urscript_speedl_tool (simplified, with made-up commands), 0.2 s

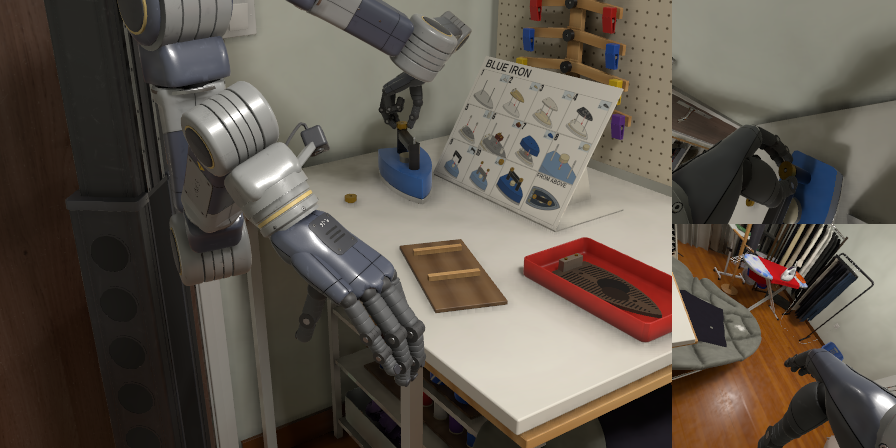R 4 401 618, 0 100 0, 88 0 -48, 96, tips 15 -12 123, 21 106 124, 4 106 125, -13 107 122, -28 104 102. L 131 494 1667, 0 100 -1, 89 0 -45, 18, tips 16 -30 124, 24 -62 125, 6 -64 125, -10 -40 63, -21 -39 57. Base. Camera 1441, -2 41 91, 100 4 0

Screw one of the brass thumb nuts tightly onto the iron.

right: speedl(in_tool([-0.002, 0.001, 0.001, 0.00, 0.00, 0.00]), a=5)
right: rq_move(0)
right: set_thumb([0.000, 0.000, 0.000])
right: set_index([0.000, 0.000, 0.000])
right: set_middle([0.000, 0.000, 0.000])
right: set_ring([0.000, 0.000, 0.000])
right: set_little([0.000, 0.000, 0.000])
left: speedl(in_tool([-0.001, 0.003, -0.003, 0.00, -0.01, 1.99]), a=5)
left: rq_move(248)
left: set_thumb([0.000, -0.019, -0.006])
left: set_index([0.001, 0.006, -0.001])
left: set_middle([0.000, 0.012, -0.004])
left: set_ring([0.000, 0.000, -0.007])
left: set_little([0.003, -0.001, -0.011])
set_base([0.000, 0.000, 0.00])
